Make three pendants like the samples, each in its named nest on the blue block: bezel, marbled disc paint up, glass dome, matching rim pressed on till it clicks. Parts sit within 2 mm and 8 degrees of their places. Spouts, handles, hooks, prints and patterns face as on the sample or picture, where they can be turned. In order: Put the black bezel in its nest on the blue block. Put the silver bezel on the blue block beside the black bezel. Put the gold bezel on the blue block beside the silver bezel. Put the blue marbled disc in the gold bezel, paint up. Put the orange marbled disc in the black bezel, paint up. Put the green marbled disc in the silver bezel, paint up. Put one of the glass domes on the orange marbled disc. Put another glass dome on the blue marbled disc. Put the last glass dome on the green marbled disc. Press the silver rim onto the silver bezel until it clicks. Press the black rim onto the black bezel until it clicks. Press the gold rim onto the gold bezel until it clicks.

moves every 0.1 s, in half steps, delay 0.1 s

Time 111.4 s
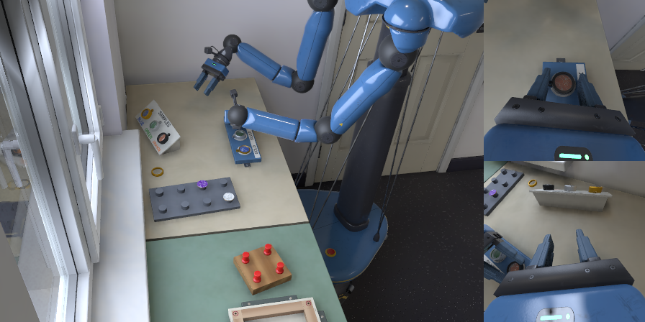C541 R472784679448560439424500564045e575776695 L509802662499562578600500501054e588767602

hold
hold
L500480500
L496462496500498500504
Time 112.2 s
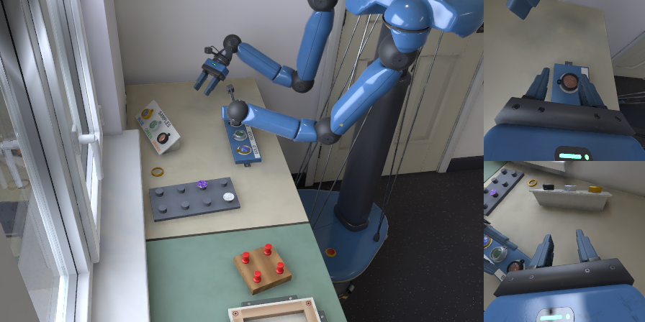C541 R472784679448560439424500564045e575776695 L503793656489562578599500514058e587767600

L440494440504464502500
L440494440504464500500
L442496438502464500500
L442496438502464502500
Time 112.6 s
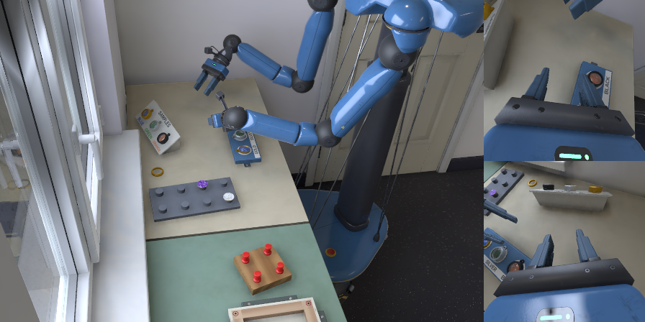C541 R472784679448560439424500564045e575776695 L489791643468560574592499540058e587767597

L442494440502464502500
L440494438502464502500
L440494438502464502500
L442494436502462502500
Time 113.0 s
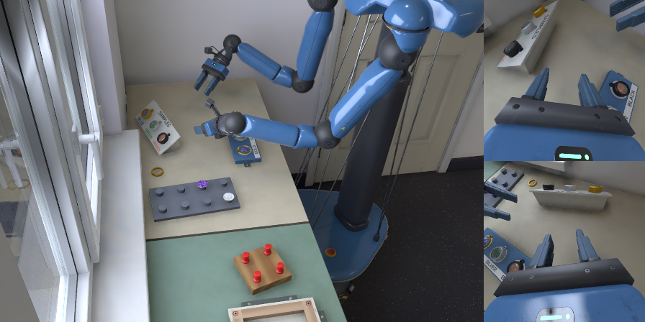C541 R472784679448560439424500564045e575776695 L476791629449558563577500563058e586767594

L444496436502464502500
L444494436500464504500
L444494436500464504500
L444494438502464502500
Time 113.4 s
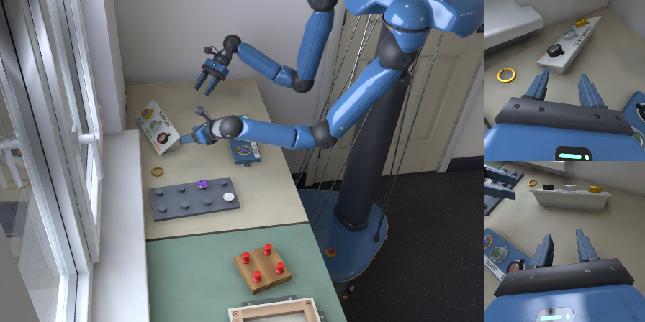C541 R472784679448560439424500564045e575776695 L463789614432556547557500582058e583765592

L444494436502464502500
L444494434500464504500
L446496434500464504500
L446500436500464502500
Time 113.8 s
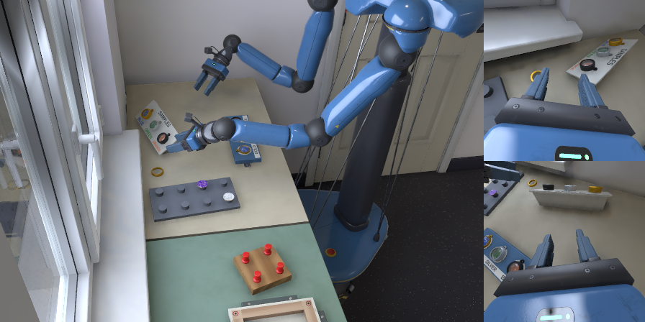C541 R472784679448560439424500564045e575776695 L451788600421554527532500595058e578762590

L452524442500468502500
L462548453500474502500
L479554473500484502500
L494544492
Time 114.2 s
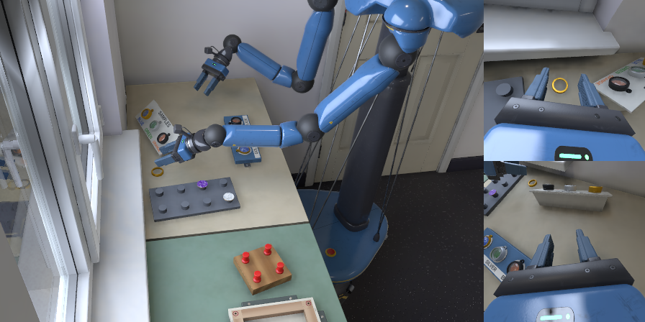C541 R472784679448560439424500565045e575776695 L441795588416553510511499599058e570756589

L500526500498498500500
L502508500
hold
hold
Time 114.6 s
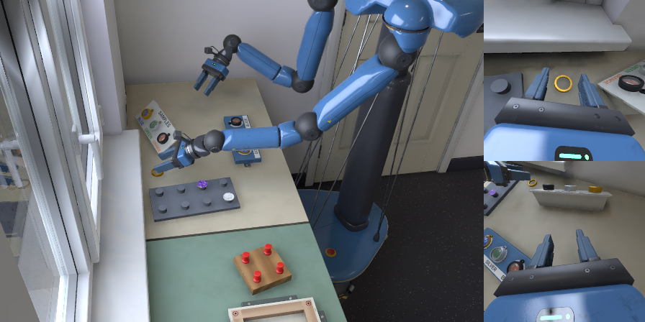C541 R472784679448560439424500564045e575776695 L441800587415553508509500600058e569755590

L492510502
L486520505
L484524507
L486528505
